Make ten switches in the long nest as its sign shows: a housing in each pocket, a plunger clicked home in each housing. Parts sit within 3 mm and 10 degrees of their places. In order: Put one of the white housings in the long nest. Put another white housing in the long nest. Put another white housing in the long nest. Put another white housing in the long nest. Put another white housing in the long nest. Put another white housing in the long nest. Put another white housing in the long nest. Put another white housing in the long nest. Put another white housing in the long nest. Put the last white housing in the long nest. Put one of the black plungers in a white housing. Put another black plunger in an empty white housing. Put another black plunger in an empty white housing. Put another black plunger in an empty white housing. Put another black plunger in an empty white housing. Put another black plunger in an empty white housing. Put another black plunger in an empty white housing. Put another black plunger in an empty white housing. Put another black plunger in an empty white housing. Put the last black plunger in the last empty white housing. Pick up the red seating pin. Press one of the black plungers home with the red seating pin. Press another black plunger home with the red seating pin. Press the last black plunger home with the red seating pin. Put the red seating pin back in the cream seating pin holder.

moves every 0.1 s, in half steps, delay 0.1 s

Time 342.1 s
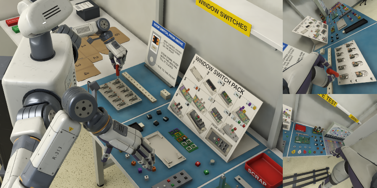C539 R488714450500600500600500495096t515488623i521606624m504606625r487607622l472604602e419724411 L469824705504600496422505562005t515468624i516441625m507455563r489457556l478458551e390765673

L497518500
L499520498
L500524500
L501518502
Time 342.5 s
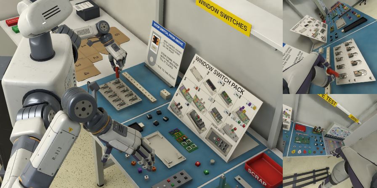C539 R487715449500600500600500495096t515488623i521606624m504606625r487607622l472604602e419724411 L469828705504600496422505562005t515468624i516441625m507455563r489457556l478458551e390767673

L498516501
hold
hold
Lt504474490
hold
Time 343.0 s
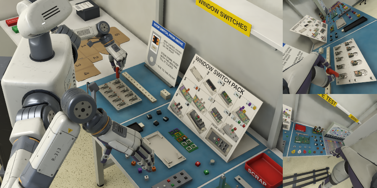C539 R487715449500600500600500495096t515488623i521606624m504606625r487607622l472604602e419724411 L469828705504600497422505562005t515468624i516441625m507455563r489457556l478458551e391767673

L498510501
L500500500
L500490500
L501478502
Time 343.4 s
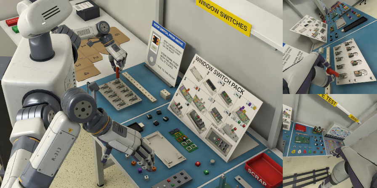C539 R487715449500600500600500495096t515488623i521606624m504606625r487607622l472604602e419724411 L469828705504600497422505562005t516468624i516441625m507455563r489457556l478458551e391767673

L496466498
L485460492
L463468482
L434484470e448520452
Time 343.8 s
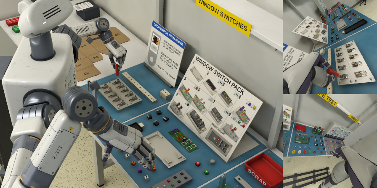C539 R488714450500600500600500495096t515488623i521606624m504606625r487607622l472604602e419723411 L468824705504600496422505562005t516468624i516441625m507455563r489457556l478458551e388765673

L423504466e448540434
L434520473e463542439
L459524483
L482522492
